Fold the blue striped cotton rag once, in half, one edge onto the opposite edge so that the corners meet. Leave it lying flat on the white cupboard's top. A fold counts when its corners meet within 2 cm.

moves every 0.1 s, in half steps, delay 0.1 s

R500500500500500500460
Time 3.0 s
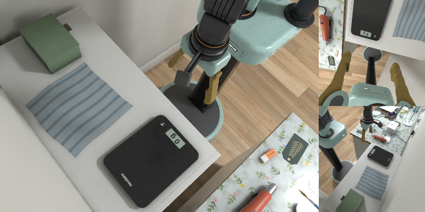C565 R534625325500600500434500575100e558562370

R484514504500490500460
R459536509500476500460
R439554515500466500500
R433560515500462500500
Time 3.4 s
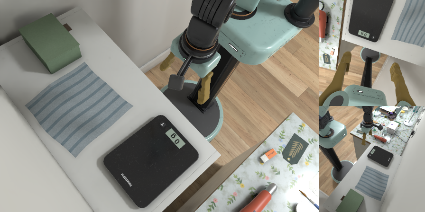C565 R527632327501600500423501564084e554565369

R433562515501462502460
R435564514499462503470
R437566516499460503500
R439566515499460503500
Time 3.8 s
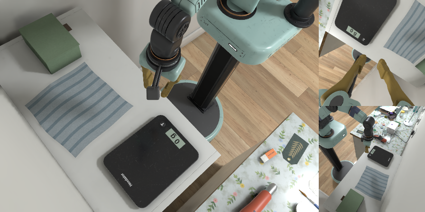C565 R513645330501600500408501540031e545572367

R440568512499460503500
R444572511499460503500
R450576510501462502500
R457578510501462502500
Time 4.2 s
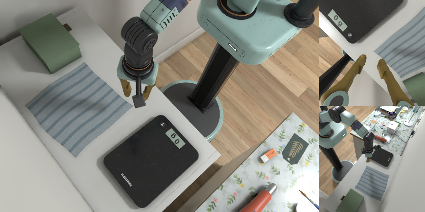C565 R502661333501600500401501513031e536583364

R468574506499464503500
R480566503499470503500
R490544502499480503500
R496518501
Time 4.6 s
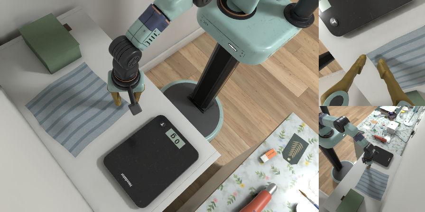C565 R497673334501600500400501492031e532592363

hold
R500500500
hold
hold
R499504498
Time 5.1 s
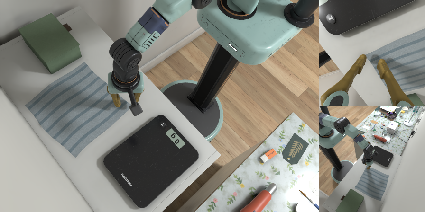C565 R497675334500600500400500490031e532593363

R499508498
R500512500
R500512500
R500512500
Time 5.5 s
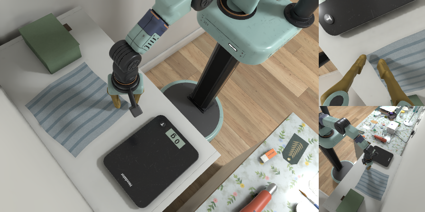C565 R497677334500600500400500491031e532595363

R500512500
R500512500
R500512500
R500512500
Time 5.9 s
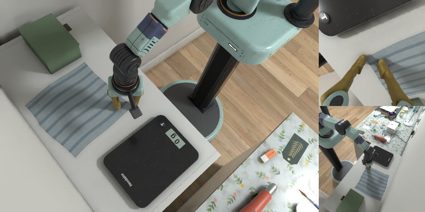C565 R497679334500600500400500491031e531596363

R500510500
R500510500
R500500500
hold
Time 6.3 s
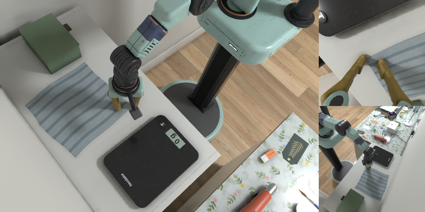C565 R497680334500600500400500491030e531597363

hold
hold
hold
hold
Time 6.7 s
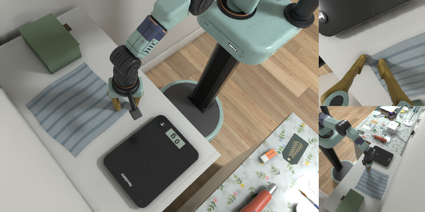C565 R497680334500600500400500491031e531597363

R500502500
R500504500500500500490
R500508500500500500490
R500510500500500500490
hold
R500512500
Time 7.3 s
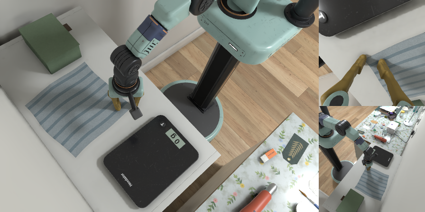C565 R497680334500600499400500491026e531597363

R497510499502500499490
R499510498502500499490
R500504500500500500495
R504500500500500500495
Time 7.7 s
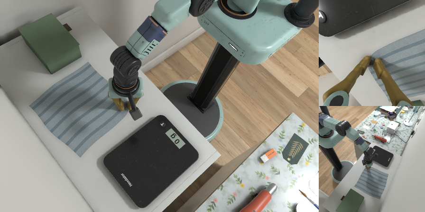C565 R497681334500600500400500491010e531598362

R522486502
R542472503
R534476504
R514490503
